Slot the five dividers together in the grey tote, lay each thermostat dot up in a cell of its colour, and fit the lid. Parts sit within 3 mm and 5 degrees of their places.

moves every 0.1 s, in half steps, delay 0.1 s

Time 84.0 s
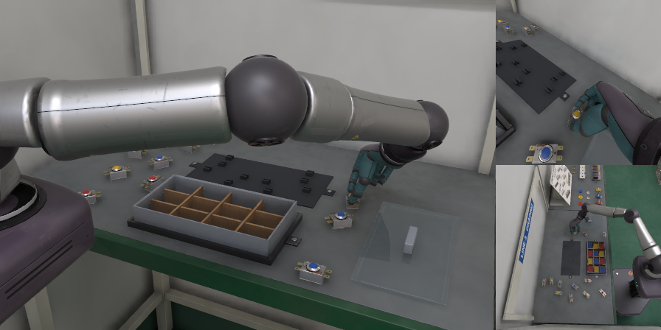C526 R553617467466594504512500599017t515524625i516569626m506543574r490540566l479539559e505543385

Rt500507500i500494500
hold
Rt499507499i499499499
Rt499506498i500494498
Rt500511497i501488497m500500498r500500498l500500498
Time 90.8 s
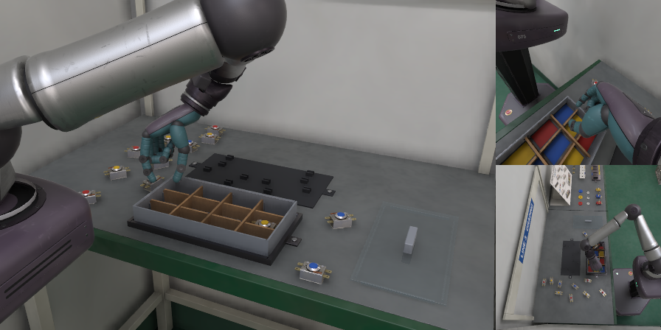C526 R457602457503594466400503501017t515524625i515570626m506543574r490540566l478539560e499522401

R365504543501470504500
R365508543499468502500
R367512544499468502500e458526625
R379518539499472502500
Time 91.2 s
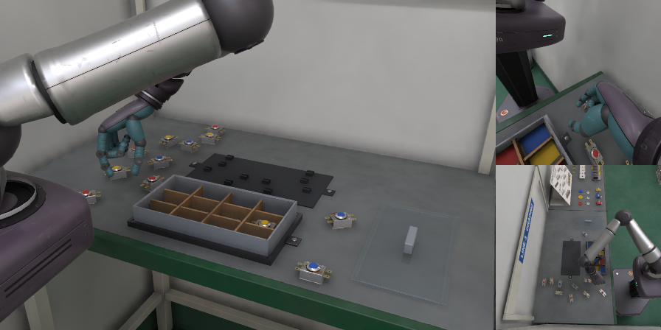C526 R436603465507594466401501483017t515524625i515570626m506543574r490540566l478539560e494524420

R400524531501476503500
R431524520501484503500
R462516509502490501500
hold
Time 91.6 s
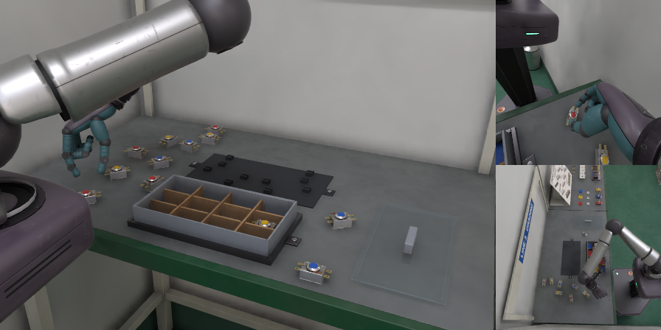C526 R421607470510594467404500471017t515524625i515570626m506543574r490540566l478539560e489527432

hold
hold
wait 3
R503498499
hold
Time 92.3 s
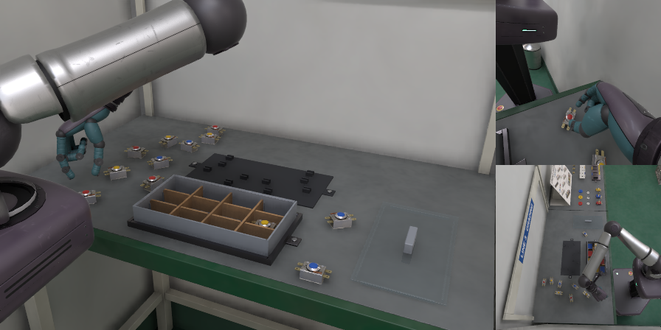C526 R419608471511594468405501469017t515524625i515570626m506543574r490540566l478539560e488528434

hold
hold
R502520488
R504540480
R504552480
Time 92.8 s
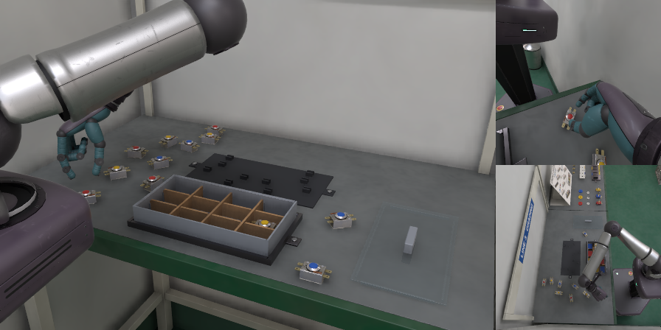C526 R420608470511594468405501469017t515524625i515570626m506543574r490540566l478539560e488528433

R502548488
R500534494
R499520497
hold
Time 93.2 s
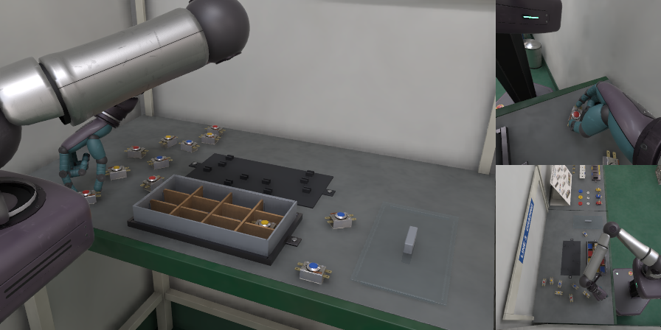C526 R420616468511594468405501469017t515524625i515570626m506543574r490540566l478539560e489532434

hold
Rt500505500i500494500
hold
R501502498t500505500i500498500
Rt500504499i501494499
